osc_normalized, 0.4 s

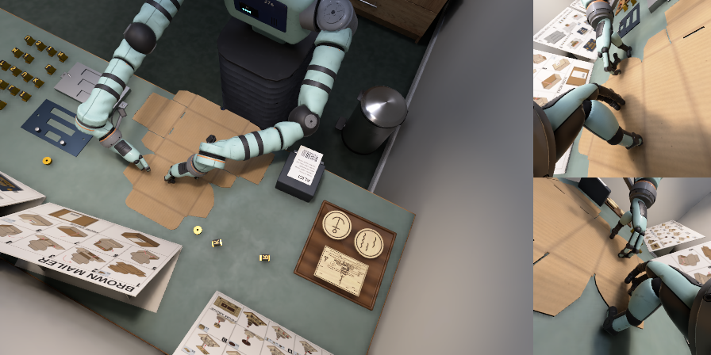R 671 -113 4, -2 18 -98, 28 94 17, 33, tips 14 8 91, 13 70 91, 5 37 62. L 648 29 15, 1 0 -100, -57 82 -1, 58, tips 12 -3 104, 18 -74 106, 3 -74 105. Base. Camera 888 358 1022, -34 -10 -93, -47 88 8

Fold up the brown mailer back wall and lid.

[0.019, 0.004, 0.032, -0.032, -0.202, -0.160, 0.22, -0.007, 0.001, 0.000, 0.000, 0.000, 0.000, 0.000, 0.000, 0.000, 0.000, 0.000, 0.000, 0.000, 0.000, 0.000, -0.43, 0.005, -0.006, 0.003, -0.007, -0.002, -0.001, 0.003, -0.007, 0.004, -0.001, -0.001, -0.001]
